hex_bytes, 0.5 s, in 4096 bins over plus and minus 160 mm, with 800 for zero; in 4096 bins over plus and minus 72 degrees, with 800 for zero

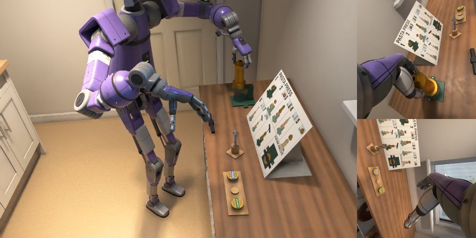R -24 643 805, 24 72 -65, 94 0 35, 96, tips 15 -12 123, 21 106 124, 4 106 125, -13 107 122. L 242 782 1428, -7 99 11, -66 -13 74, 50, tips 15 -13 124, 24 -77 125, 6 -78 125, -10 -42 56. Base. Camera 1014, -6 61 79, 100 9 0

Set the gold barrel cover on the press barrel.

80080080080080080000080080080080080080080080080080080080080C81280E8B58097FDA2F800800800800800800800800800800800800800800800
